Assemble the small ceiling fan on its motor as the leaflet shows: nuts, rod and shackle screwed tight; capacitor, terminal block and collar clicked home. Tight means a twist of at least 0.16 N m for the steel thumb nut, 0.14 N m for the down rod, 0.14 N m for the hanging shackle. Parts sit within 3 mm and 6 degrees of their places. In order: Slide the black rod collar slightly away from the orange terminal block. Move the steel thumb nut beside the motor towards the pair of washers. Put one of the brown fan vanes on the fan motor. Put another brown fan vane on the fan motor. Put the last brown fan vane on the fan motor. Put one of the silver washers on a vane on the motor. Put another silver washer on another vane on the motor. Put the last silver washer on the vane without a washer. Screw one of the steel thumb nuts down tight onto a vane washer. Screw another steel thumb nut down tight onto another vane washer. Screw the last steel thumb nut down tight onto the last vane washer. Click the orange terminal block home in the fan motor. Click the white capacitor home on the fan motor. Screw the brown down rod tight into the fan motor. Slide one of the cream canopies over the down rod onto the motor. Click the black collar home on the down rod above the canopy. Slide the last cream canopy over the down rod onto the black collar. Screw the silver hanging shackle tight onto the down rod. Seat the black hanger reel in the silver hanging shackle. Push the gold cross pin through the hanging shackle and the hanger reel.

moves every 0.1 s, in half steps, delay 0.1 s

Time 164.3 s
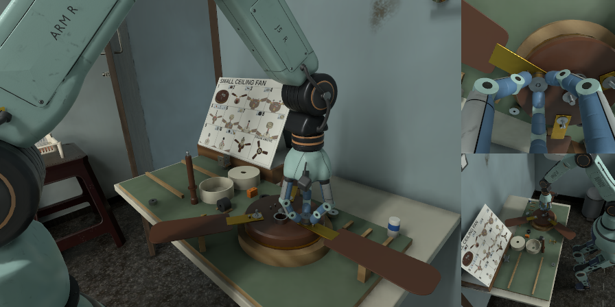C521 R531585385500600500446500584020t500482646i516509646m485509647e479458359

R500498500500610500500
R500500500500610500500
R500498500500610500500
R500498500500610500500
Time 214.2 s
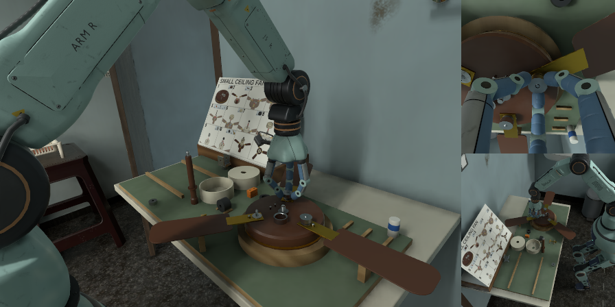C521 R526585412500600500600500502020t500482646i515508646m484510647e477464370

R498500499500608500500
R498498499500610500500t500508497m510490494
R498498499500612500500
R498498499498610499500
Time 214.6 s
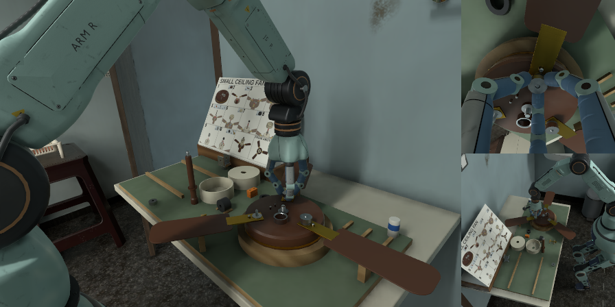C521 R526585412500600501569501428020t500481646i515509646m484509647e477464370

R497498500498608499500
R497500500500610500500
R497498500500610500500
R497498500500608500500
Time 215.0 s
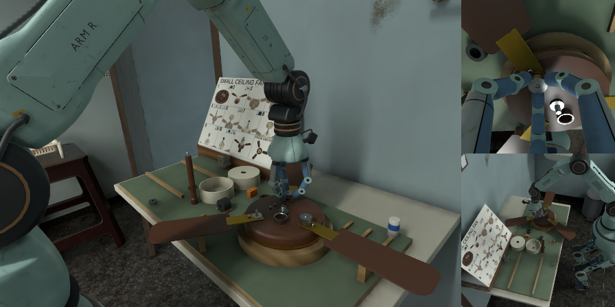C521 R526586411500600501494501400020t500481646i515509646m484509647e477464370

R499500502500602500500
R499500502500564500500
hold
R499498502500504500500
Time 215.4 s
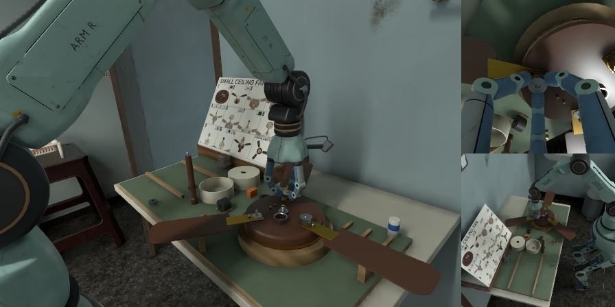C521 R526586411500600501440501420020t500481646i515509646m484509647e477464370

hold
hold
R499498502500488500500t500506497i492497496m508492495
R499498502500470500500t500502499i497499499m503497499
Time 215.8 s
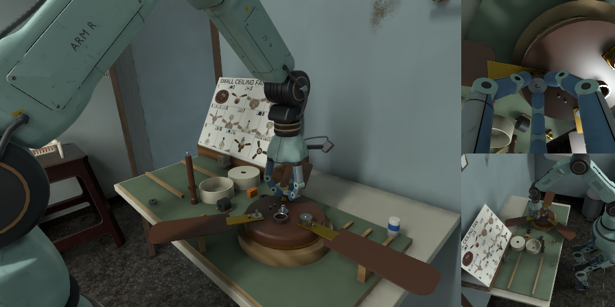C521 R526585411500600501440501420020t500481646i515509646m484509647e477464370

R499498502500438500500t500499500i501500500m499501500
R499498502500408500500t500497500i503501500m497502500
R500500500500392500500t500497500i503500500
R500500500500390500500m498502500
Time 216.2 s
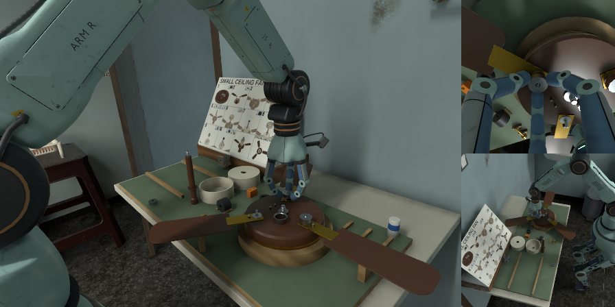C521 R526585411500600500498500400026t500478646i517511647m481510647e477464370

R500500500500392500500t500499500i502500500
R500500500502392501500m499501500
R500500500500390503500i501501500
R500500500499390502500
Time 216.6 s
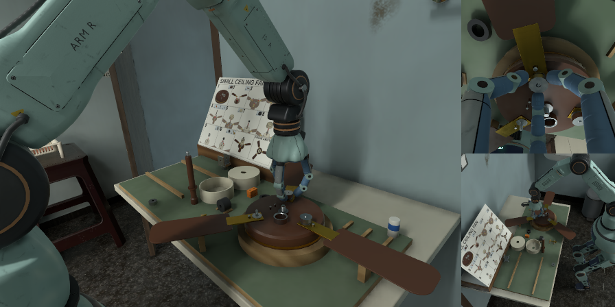C521 R526585411500600501564500423028t500478646i519511647m480511647e477464370

R500500500500392500500
R500500500502392501500
R500500500502392501500
R502500501502392501500
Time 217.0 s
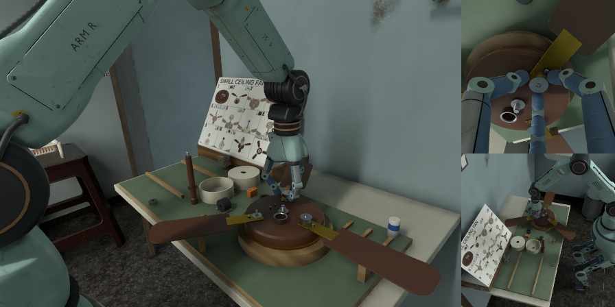C521 R526585411500600500600500504029t500478646i519512647m480511647e477464370

R502500501500390500500
R500500500500390500500
R500500500500392500500
R500500500502390501500
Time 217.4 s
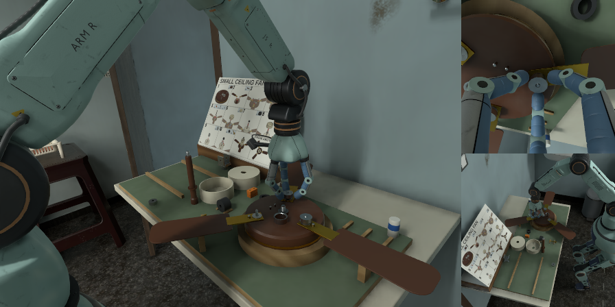C521 R526585412500600500572500569029t500478646i519512647m480511647e477464370

R500500500502390501500
R500500500500392500500
R500500500500390500500
R500500500500390500500
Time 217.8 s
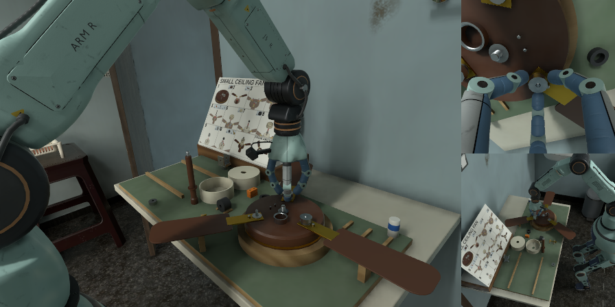C521 R526585412500600500488500599029t500478646i519512647m480511647e477464370

R500500500500392500500
R500500500500390500500
R500500500500390500500
R500500500500390500500
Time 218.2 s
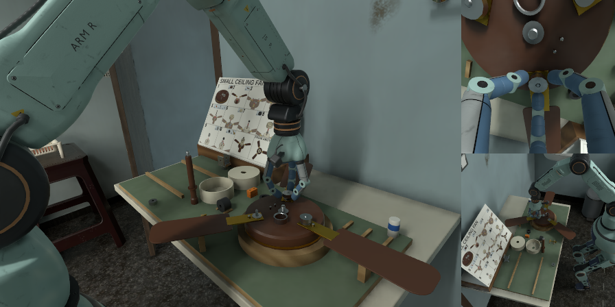C521 R526585412500600500426500567029t500478646i519512647m480511647e477464370

R500500500500392500500
R498500499502392501500
R498500499502392501500
R500500500500398500500
